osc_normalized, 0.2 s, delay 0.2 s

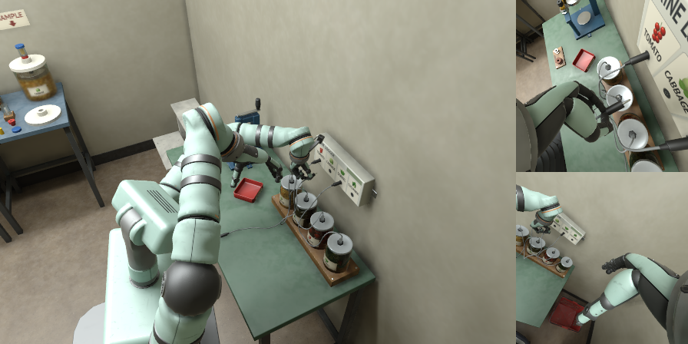R 338 64 1395, 0 0 -100, 100 0 0, 81, tips 13 -10 103, 18 89 104, 3 90 105. L 584 341 1068, 42 -39 -82, 44 -70 56, 0, tips 14 -29 90, 17 -43 92, 5 -37 53. Base. Camera 212 -526 1981, 16 71 -68, 97 -24 -2

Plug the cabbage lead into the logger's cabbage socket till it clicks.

[0.000, 0.000, 0.000, 0.000, 0.000, 0.000, -1.00, 0.000, 0.000, 0.000, 0.000, 0.000, 0.000, 0.000, 0.000, 0.000, 0.054, 0.013, -0.010, 0.006, -0.026, -0.083, 1.00, 0.000, 0.000, 0.000, 0.000, 0.000, 0.000, 0.000, -0.002, -0.006, 0.000, 0.000, 0.000]
